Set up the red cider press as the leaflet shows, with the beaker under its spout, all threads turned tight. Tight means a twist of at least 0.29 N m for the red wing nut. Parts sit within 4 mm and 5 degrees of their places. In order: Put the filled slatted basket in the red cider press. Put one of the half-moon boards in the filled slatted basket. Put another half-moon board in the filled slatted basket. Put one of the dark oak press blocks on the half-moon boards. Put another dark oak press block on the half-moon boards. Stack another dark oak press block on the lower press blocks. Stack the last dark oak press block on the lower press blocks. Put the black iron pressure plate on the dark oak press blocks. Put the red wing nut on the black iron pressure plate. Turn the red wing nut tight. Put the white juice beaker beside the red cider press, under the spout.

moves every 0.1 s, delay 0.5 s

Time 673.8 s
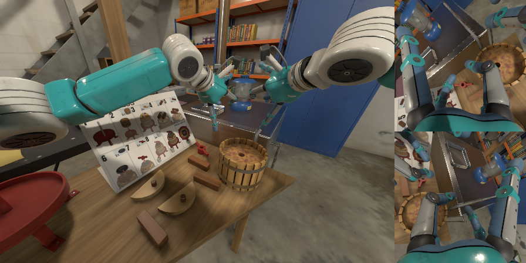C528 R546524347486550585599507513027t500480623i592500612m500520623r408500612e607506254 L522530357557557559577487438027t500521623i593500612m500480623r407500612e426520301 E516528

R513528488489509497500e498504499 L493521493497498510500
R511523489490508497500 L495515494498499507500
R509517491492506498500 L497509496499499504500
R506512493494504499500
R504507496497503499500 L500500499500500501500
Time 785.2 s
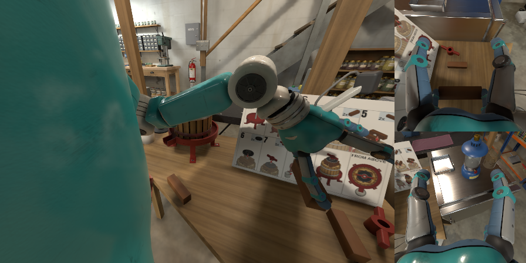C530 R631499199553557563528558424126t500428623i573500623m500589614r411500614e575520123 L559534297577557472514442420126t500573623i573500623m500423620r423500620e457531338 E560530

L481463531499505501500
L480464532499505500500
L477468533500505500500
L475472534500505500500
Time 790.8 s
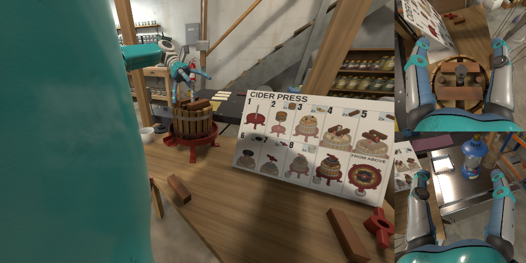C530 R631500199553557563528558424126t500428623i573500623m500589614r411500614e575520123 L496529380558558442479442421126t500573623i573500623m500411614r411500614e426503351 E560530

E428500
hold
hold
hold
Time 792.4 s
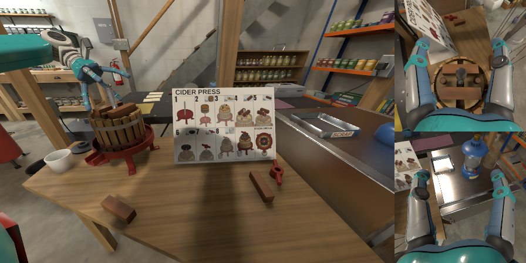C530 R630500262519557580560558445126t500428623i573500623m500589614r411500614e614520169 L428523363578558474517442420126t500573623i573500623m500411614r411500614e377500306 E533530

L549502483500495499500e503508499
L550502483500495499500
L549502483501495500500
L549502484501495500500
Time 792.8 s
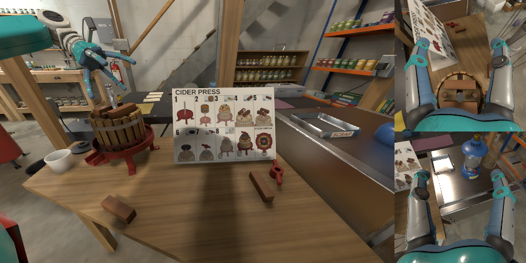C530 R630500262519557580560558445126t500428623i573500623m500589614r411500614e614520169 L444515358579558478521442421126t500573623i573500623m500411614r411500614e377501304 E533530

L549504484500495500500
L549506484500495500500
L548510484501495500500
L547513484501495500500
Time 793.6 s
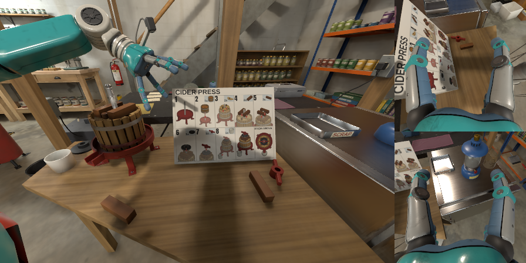C530 R630500262519557580560558445126t500428623i573500623m500589614r411500614e614520169 L486518344581558489531442425126t500573623i573500623m500411614r411500614e387508311 E533530

L541526486501496500500
L542526486500496500500
L542527487500496500500
L541527487501495500500
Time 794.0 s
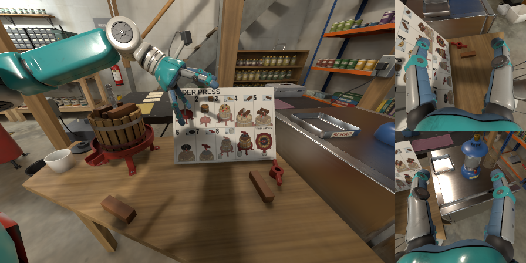C530 R630500262519557580560558445126t500428623i573500623m500589614r411500614e614520169 L509528337582557495537442428126t500573623i573500623m500411614r411500614e400516315 E533530

L541526486501495500500
L541526486501496500500
L540525487501496500500
L537523488500496500500
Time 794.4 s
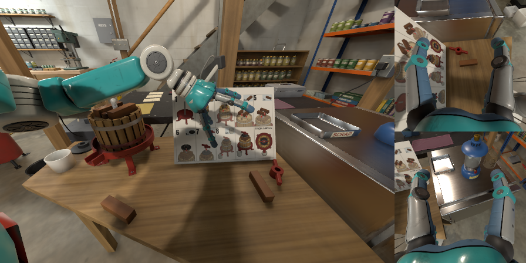C530 R630500262519557580560558445126t500428623i573500623m500589614r411500614e614520169 L528540331582557500541442430126t500573623i573500623m500411614r411500614e416526313 E533530

L530519490500497500500
L523515492500497500500
L516510494
L511506496
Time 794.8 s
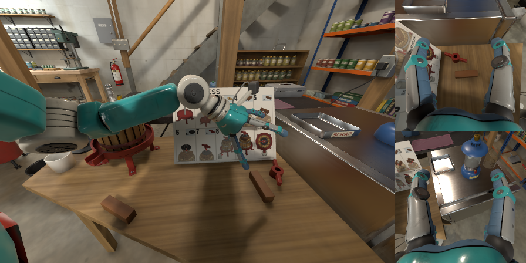C530 R630500262519557580560558445126t500428623i573500623m500589614r411500614e614520169 L544551325582557505545442432126t500573623i573500623m500411614r411500614e433535307 E533530

L505502498
L501499499
hold
hold
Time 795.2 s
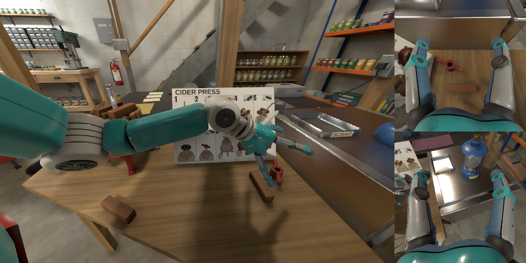C530 R630500262519557580560558445126t500428623i573500623m500589614r411500614e614520169 L557560321581557509548442434126t500573623i573500623m500411614r411500614e444538302 E533530

hold
hold
hold
L500506501
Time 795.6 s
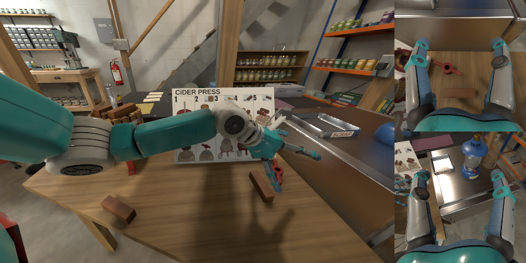C530 R630500262519557580560558445126t500428623i573500623m500589614r411500614e614520169 L559561320581557509548442434126t500573623i573500623m500411614r411500614e445538301 E533530

L500515502
L500521502e500503497
L500524501501499500500e500503497
L500522500
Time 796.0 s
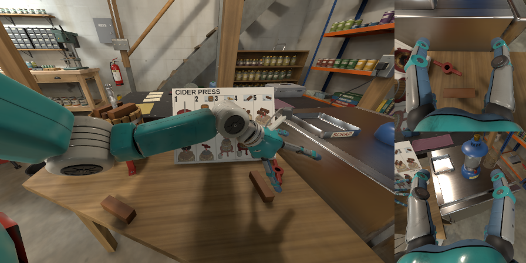C530 R630500262519557580560558445126t500428623i573500623m500589614r411500614e614520169 L559561320581557509548442434126t500573623i573500623m500411614r411500614e445538301 E533530

L500518500
L500513499
L500509499
hold
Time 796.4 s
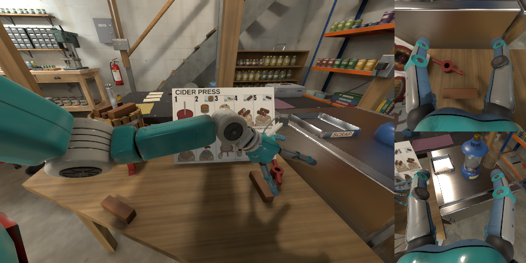C530 R630499262519557580560558445126t500428623i573500623m500589614r411500614e614520169 L560570321581557510549442434126t500573623i573500623m500411614r411500614e445539300 E533530

L499500500
hold
hold
Lm500505503r505500503
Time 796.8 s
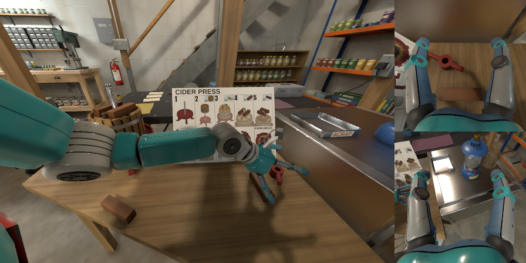C530 R630499262519557580560558445126t500428623i573500623m500589614r411500614e614520169 L560576321581557510549443434126t500573623i573500623m500411614r411500614e446540298 E533530

Lm500514508r514500508
Lm500513507r512500507
Lm500511505r511500505
Lm500511504r510500504
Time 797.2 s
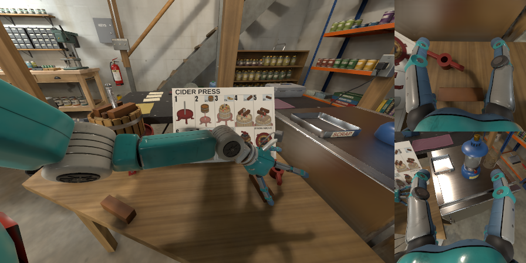C530 R630499262519557580560558445126t500428623i573500623m500589614r411500614e614520169 L560577321581557510549443434126t500573623i573500623m500411614r411500614e446540298 E533530

Lm500514505r512500505
Lm500514506r514500506
Lm500514505
Lm500515505
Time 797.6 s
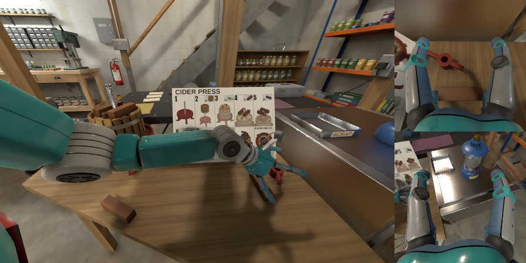C530 R630499262519557580560558445126t500428623i573500623m500589614r411500614e614520169 L560577321581557510549443434126t500573623i573500623m500421620r420500619e446540298 E533530

hold
hold
L500490499
L500481499
L500475500
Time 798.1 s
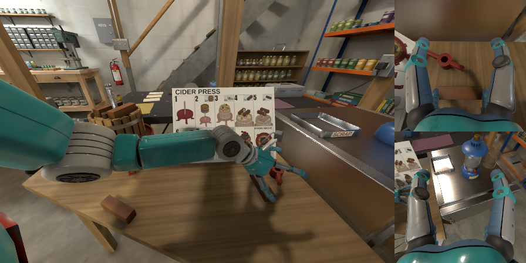C530 R630499262519557580560558445126t500428623i573500623m500589614r411500614e614520169 L560577322581557510549443434126t500573623i573500623m500423620r421500620e446540298 E533530

L499475500
L499480499
L500486499
L500492500
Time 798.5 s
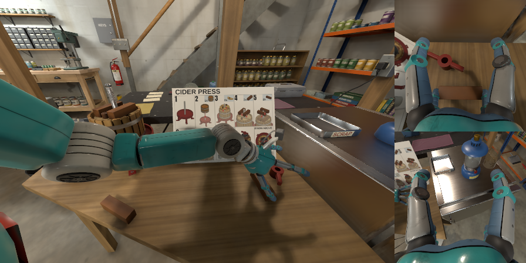C530 R630499262519557580560558445126t500428623i573500623m500589614r411500614e614520169 L560572321581557510549443434126t500573623i573500623m500423620r421500620e446540299 E533530

hold
hold
hold
B499500503
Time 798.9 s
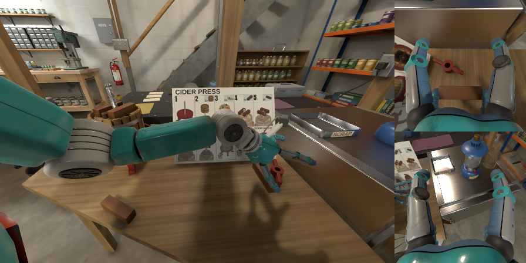C530 R630499262519557580560558445126t500428623i573500623m500589614r411500614e614520169 L559565321581557510549443434126t500573623i573500623m500423620r421500620e445539300 E533530

B496500513
B492500527
R498498499 B488500541
L498498499 B484501553
B481502564
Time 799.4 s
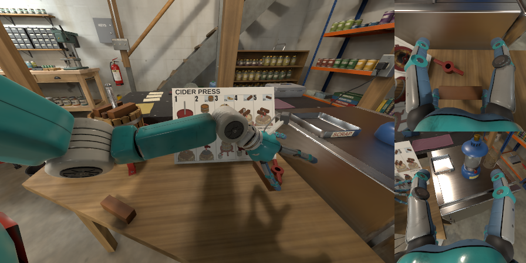C530 R630499262519557580560558445126t500428623i573500623m500589614r411500614e614520169 L559564322581557510549443434126t500573623i573500623m500423620r421500620e445539300 E533530

R499499501 B479503574
B478504583
L499499500 B478506590
R500499501 L499499501 B478507594
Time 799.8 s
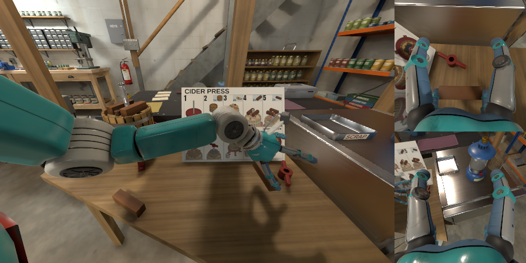C530 R630499262519557580560558445126t500428623i573500623m500589614r411500614e615520171 L560564322581557510549443434126t500573623i573500623m500423620r421500620e444539299 E533530

B479508594
B481510588
B483512576
B485513562
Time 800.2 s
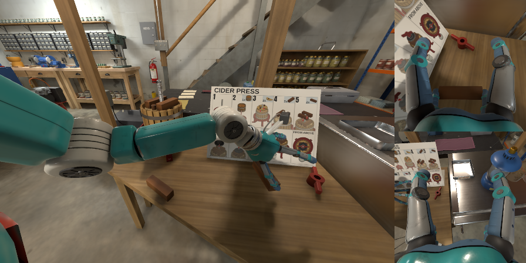C530 R630499262519557580560558445126t500428623i573500623m500589614r411500614e614520170 L559564322581557510549443434126t500573623i573500623m500424620r421500620e445539301 E533530

R500499499 L501499499 B489515546
R500499499 B493517528
R501499500
R501499498 L501498499
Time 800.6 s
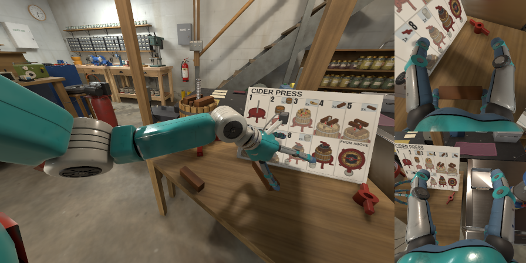C530 R630499262519557580560558445126t500428623i573500623m500589614r411500614e614520170 L559564322581557510549443434126t500573623i573500623m500424620r421500620e445539300 E533530

L500497497
hold
R500499500
hold
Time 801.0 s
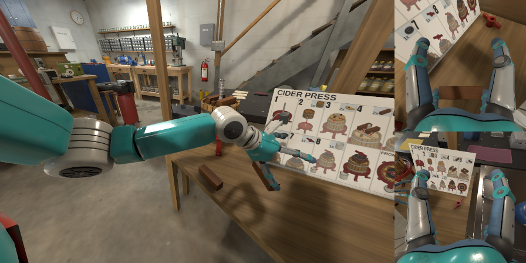C530 R630499262519557580560558444126t500428623i573500623m500589614r411500614e614520169 L559565322581557510549442434126t500573623i573500623m500424620r421500620e445539300 E533530

hold
R499498498
hold
L500497501 B500500500
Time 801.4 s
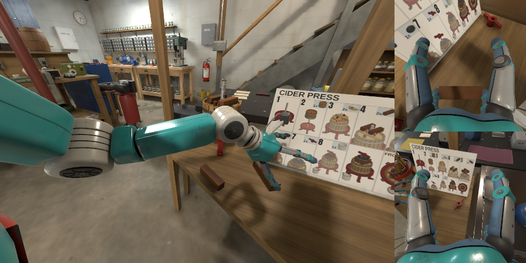C530 R630499262519557580560558445126t500428623i573500623m500589614r411500614e614520169 L559564322581557510549443434126t500573623i573500623m500424620r421500620e445539300 E533530

L499490504500499500500
L497481510500498500500
L495469514500496500500
L495461520500495500500
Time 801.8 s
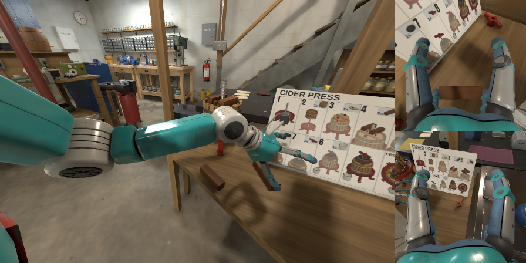C530 R630499262519557580560558445126t500428623i573500623m500589614r411500614e614520169 L559564322581557510549443434126t500573623i573500623m500424620r421500620e445539300 E533530

L495458524500495500500
L495455525501495500500e503483520
L494454524501494500500e503481521
L493453525500494500500
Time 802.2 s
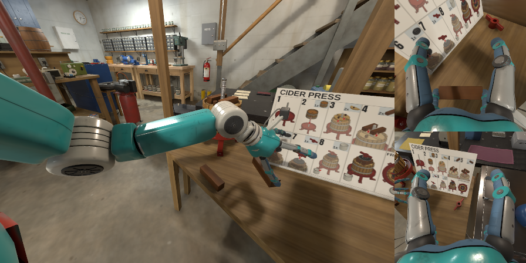C530 R630499262519557580560558445126t500428623i573500623m500589614r411500614e614520169 L559559325581557512550442436126t500573623i573500623m500424620r421500620e445537302 E533530

L494453525500495500500
L494453525500495500500
L494454525500494500500
L493455526500494500500
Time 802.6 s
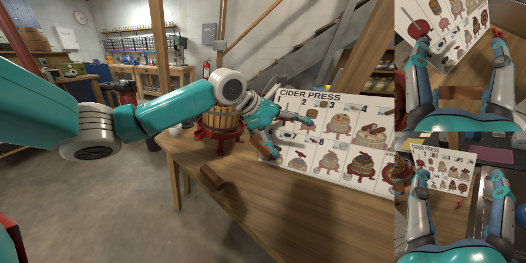C530 R630499262519557580560558445126t500428623i573500623m500589614r411500614e614520169 L556540335580557519555443439126t500573623i573500623m500424620r421500620e447530310 E533530

L493456529500493500500e506472518
L492459532500493500500
L491465537501492500500
L490472541501491500500
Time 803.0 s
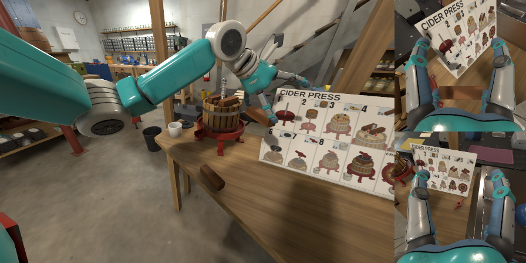C530 R630499262519557580560558445126t500428623i573500623m500589614r411500614e614520169 L554518348578557526561442445126t500573623i573500623m500424620r421500620e450521318 E533530

L488478545500490500500
L488485547500489500500
L487493548501489500500
L487499548501489500500
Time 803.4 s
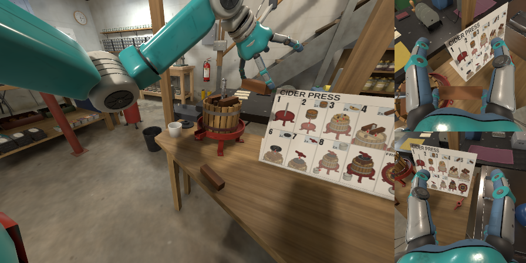C530 R630499262519557580560558445126t500428623i573500623m500589614r411500614e614520169 L550501363575557534566443452126t500573623i573500623m500424620r421500620e453509325 E533530

L488507544500490500500
L491515535500492500500
L494526522500494500500e498503499
L496533510e496512497
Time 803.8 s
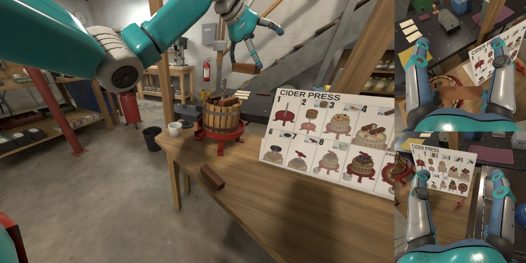C530 R630499262519557580560558445126t500428623i573500623m500589614r411500614e614520169 L546495382569558544572443462126t500573623i573500623m500424620r421500620e455501329 E533530

L497532504
L500526500
L500517499
L500511498
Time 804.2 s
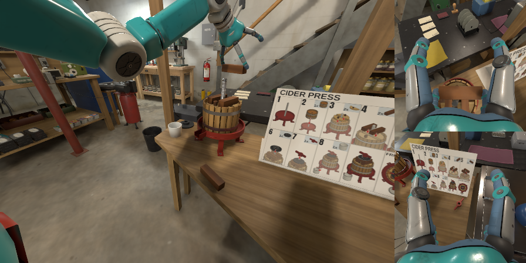C530 R630499262519557580560558445126t500428623i573500623m500589614r411500614e614520169 L541501400562558553577443472126t500573623i573500623m500424620r421500620e456498329 E533530

hold
L499500499
hold
hold
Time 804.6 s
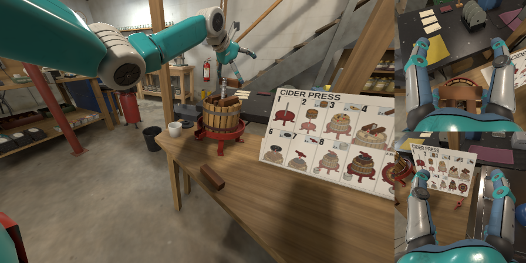C530 R630499262519557580560558445126t500428623i573500623m500589614r411500614e614520169 L541514402561558554577443473126t500573623i573500623m500424620r421500620e456504327 E533530

hold
L500498499
hold
hold
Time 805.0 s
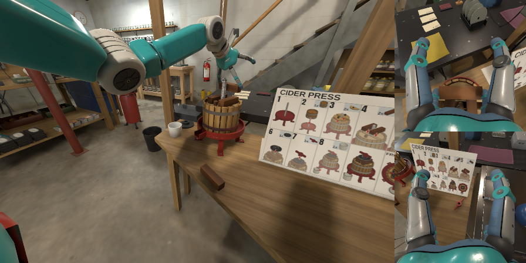C530 R630499262519557580560558445126t500428623i573500623m500589614r411500614e614520169 L541516402562558554577443473126t500573623i573500623m500424620r421500620e455504327 E533530

hold
hold
L500498498
hold
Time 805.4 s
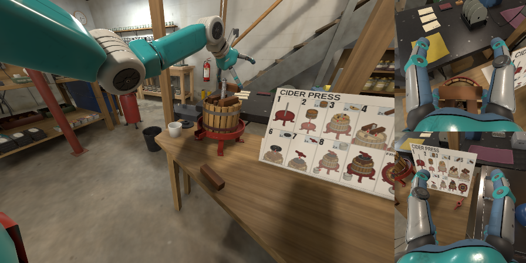C530 R630499262519557580560558445126t500428623i573500623m500589614r411500614e614520169 L541516402561558554577443473126t500573623i573500623m500424620r421500620e456504327 E533530

hold
hold
L497502497500501500500
L495507495500502500500
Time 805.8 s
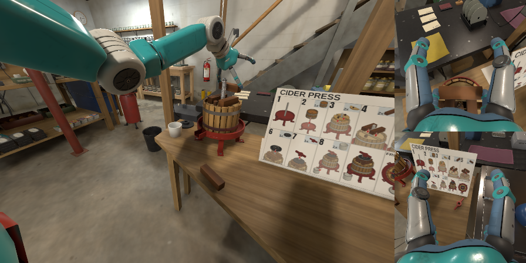C530 R630499262519557580560558445126t500428623i573500623m500589614r411500614e614520169 L541516401562558554577443473126t500573623i573500623m500424620r421500620e456504327 E533530

L495508497500502500500
L498507499
L500506499
L500504499
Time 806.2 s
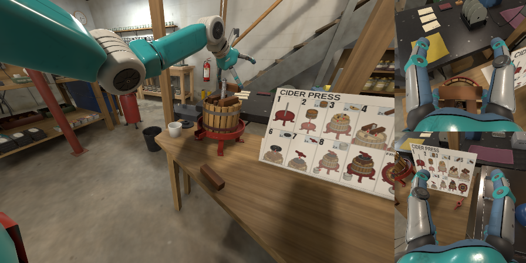C530 R630499262519557580560558445126t500428623i573500623m500589614r411500614e614520169 L541517401562558553577443472126t500573623i573500623m500424620r421500620e455505327 E533530

L499501499
hold
hold
hold
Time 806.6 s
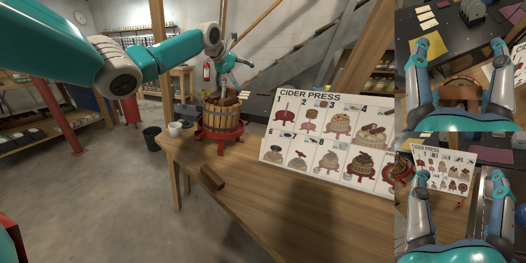C530 R630499262519557580560558445126t500428623i573500623m500589614r411500614e614520169 L540521400563558552577443471126t500573623i573500623m500424620r421500620e454508326 E533530

hold
Lm500494497r494500497
Lm500487493r488500492
Lm500487492r487500492
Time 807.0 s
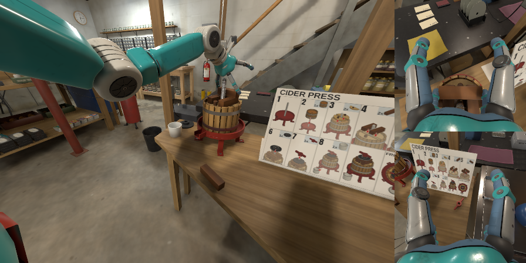C530 R630499262519557580560558445126t500428623i573500623m500589614r411500614e614520169 L540521400563558552577443471126t500573623i573500623m500423620r421500620e453508326 E533530

Lm500488492r489500492
Lm500495496r497500498
Lm500499500r502500501
Lm500502502r504500502
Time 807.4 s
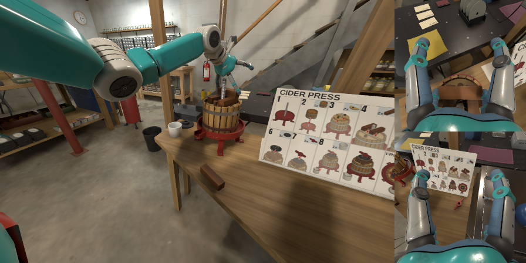C530 R630499262519557580560558445126t500428623i573500623m500589614r411500614e614520169 L540521400563558552577443471126t500573623i573500623m500420619r419500619e454508326 E533530

Lm500503502r503500502
hold
Lm500501501
hold
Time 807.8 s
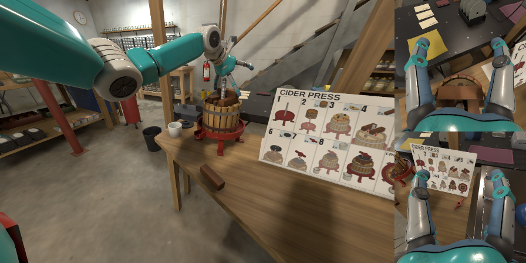C530 R630499262519557580560558445126t500428623i573500623m500589614r411500614e614520169 L540522400563558552577443471126t500573623i573500623m500408612r408500612e453508326 E533530

hold
L500488499
L499478497
L495476485
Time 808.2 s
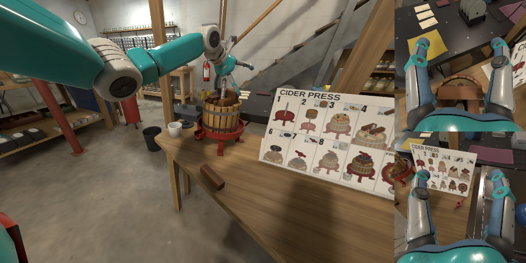C530 R630499262519557580560558445126t500428623i573500623m500589614r411500614e614520169 L540522400563558552577443471126t500573623i573500623m500411614r411500614e453508326 E533530

L491481471500501500500e481510499
L488493459500502499500e475519495
L487506451
L486514449500502500500
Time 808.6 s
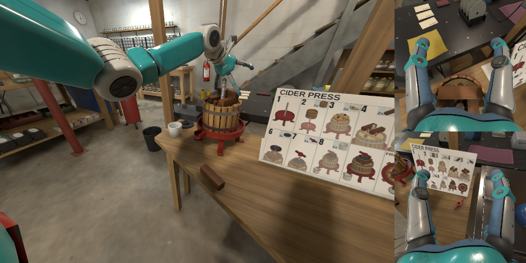C530 R630499262519557580560558445126t500428623i573500623m500589614r411500614e614520169 L540518400563558552577443471126t500573623i573500623m500411614r411500614e454506326 E533530

L486519450
L487525453500502500500
L489530456500502500500e485535470
L490535461500502500500e486535466
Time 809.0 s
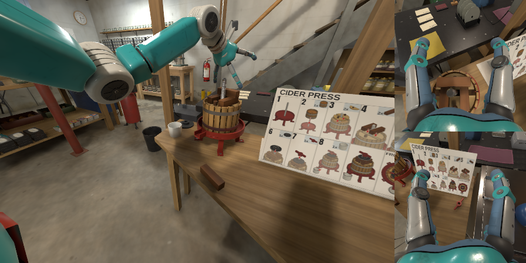C530 R630499262519557580560558445126t500428623i573500623m500589614r411500614e614520169 L535514383564557551576442470126t500573623i573500623m500411614r411500614e444515324 E533530

L491539464500502499500e488534460
L491540466e489532456
L490540467500501500500e486526459
L491540468500502500500
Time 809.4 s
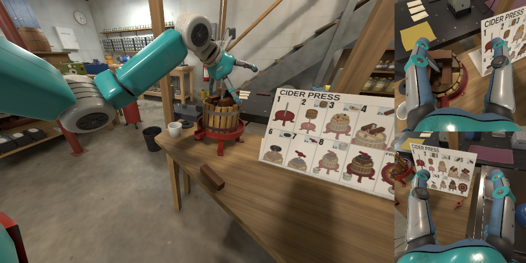C530 R630499262519557580560558445126t500428623i573500623m500589614r411500614e614520169 L530523365565557550575442468126t500573623i573500623m500411614r411500614e435529313 E533530

L492537470
L493531475
L494525480499501500500
L496517486
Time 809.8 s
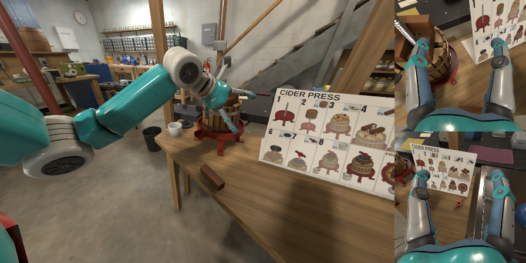C530 R630499262519557580560558445126t500428623i573500623m500589614r411500614e614520169 L525543348566557549574442466126t500573623i573500623m500411614r411500614e429543295 E533530

L497511491e493502492
L498505495e495500497
hold
hold
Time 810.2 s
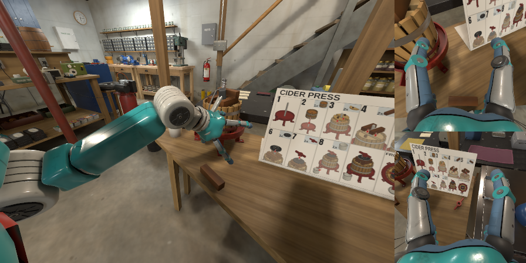C530 R630499262519557580560558445126t500428623i573500623m500589614r411500614e614520169 L521558337567557547574442465126t500573623i573500623m500411614r411500614e423548282 E533530

hold
hold
hold
hold
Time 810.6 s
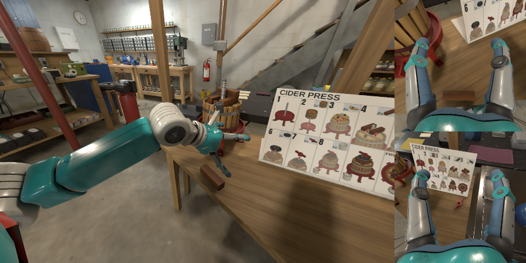C530 R630499262519557580560558445126t500428623i573500623m500589614r411500614e614520169 L521561334567557547573442465126t500573623i573500623m500411614r411500614e421549280 E533530

hold
hold
L500499500
hold
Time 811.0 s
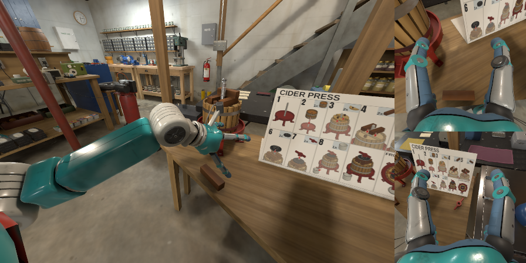C530 R630499262519557580560558445126t500428623i573500623m500589614r411500614e614520169 L521561334567557547573442465126t500573623i573500623m500411614r411500614e421549280 E533530

L499499500
L499499500
hold
L500500500
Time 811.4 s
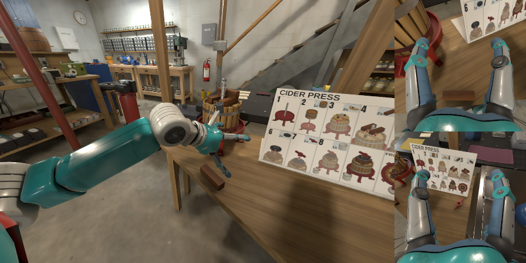C530 R630499262519557580560558445126t500428623i573500623m500589614r411500614e614520169 L521561334567557547573442465126t500573623i573500623m500411614r411500614e421549280 E533530

L498506500
L496514500
L495521500501501500500
L496524500
